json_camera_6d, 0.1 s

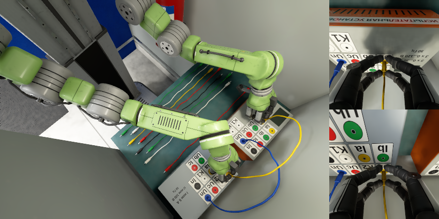R 225 221 566, 39 62 68, 74 -65 17, 2, tips 18 -10 146, 18 8 145, -18 9 145, -18 -11 145. L 377 27 618, 39 61 69, 74 -66 16, 3, tips 18 10 145, 18 -9 145, -18 -10 145, -18 11 145. Base. Camera 746, -6 -30 -95
{"right": {"position": [0.225, 0.221, 0.566], "rotation": [-0.547, -0.432, 0.717, 0.738, -0.653, 0.169], "gripper": 0.002, "thumb": [0.018, -0.010, 0.146], "index": [0.018, 0.008, 0.145], "middle": [-0.018, 0.009, 0.145], "ring": [-0.018, -0.011, 0.145]}, "left": {"position": [0.377, 0.027, 0.618], "rotation": [-0.551, -0.446, 0.705, 0.736, -0.658, 0.159], "gripper": 0.003, "thumb": [0.018, 0.010, 0.145], "index": [0.018, -0.009, 0.145], "middle": [-0.018, -0.010, 0.145], "ring": [-0.018, 0.011, 0.145]}, "base": [0.000, 0.000, 0.000]}

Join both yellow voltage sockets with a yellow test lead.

{"right": {"position": [0.226, 0.222, 0.567], "rotation": [-0.546, -0.435, 0.716, 0.739, -0.653, 0.167], "gripper": 0.013, "thumb": [0.018, -0.014, 0.147], "index": [0.018, 0.015, 0.147], "middle": [-0.018, 0.017, 0.147], "ring": [-0.018, -0.016, 0.147]}, "left": {"position": [0.378, 0.028, 0.619], "rotation": [-0.551, -0.447, 0.704, 0.736, -0.658, 0.159], "gripper": 0.013, "thumb": [0.018, 0.014, 0.147], "index": [0.018, -0.015, 0.147], "middle": [-0.018, -0.016, 0.147], "ring": [-0.018, 0.017, 0.147]}, "base": [0.000, 0.000, 0.000]}
